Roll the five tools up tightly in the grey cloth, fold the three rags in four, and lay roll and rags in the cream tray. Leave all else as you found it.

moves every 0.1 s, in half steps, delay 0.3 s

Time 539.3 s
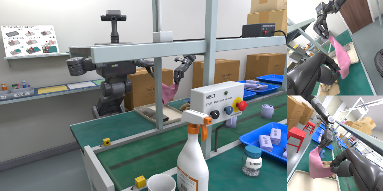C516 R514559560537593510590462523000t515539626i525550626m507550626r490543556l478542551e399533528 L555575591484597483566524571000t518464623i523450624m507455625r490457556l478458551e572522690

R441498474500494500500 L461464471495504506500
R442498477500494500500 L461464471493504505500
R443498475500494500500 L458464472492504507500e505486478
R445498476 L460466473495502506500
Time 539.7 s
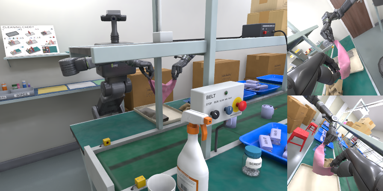C516 R504558555536593510589462526000t515539626i525550626m507550626r490543556l478542551e388534529 L549567586479595479567530567000t518464623i523450624m507455625r490457556l478458551e573520686

R454498481500496500500 L466472478495502504500
R464498486 L476480486496502503500
R481500493 L486488493
L495494497499500502500
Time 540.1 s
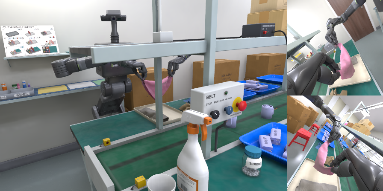C516 R493558550536593511588462529000t515539626i525550626m507550626r490543556l478542551e378535531 L541560580474593476568535565000t518464623i523450624m507455625r490457556l478458551e574518681

hold
hold
hold
hold
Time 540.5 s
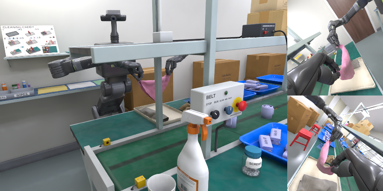C516 R490558548536593512588462530000t515539626i525550626m507550626r490543556l478542551e376536531 L539558578473593475568537564000t518464623i523450624m507455625r490457556l478458551e574518680

hold
hold
hold
hold
R484498496e485492503 L486496497
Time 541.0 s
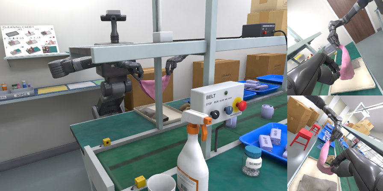C516 R490558548536593512588462530000t515539626i525550626m507550626r490543556l478542551e376536531 L539558578473593474568537564000t518464623i523450624m507455625r490457556l478458551e574518680

R471498492 L472496493
R452496484 L454498488
R440498481 L444498483
R433498477 L436498481
R432500479 L436496481
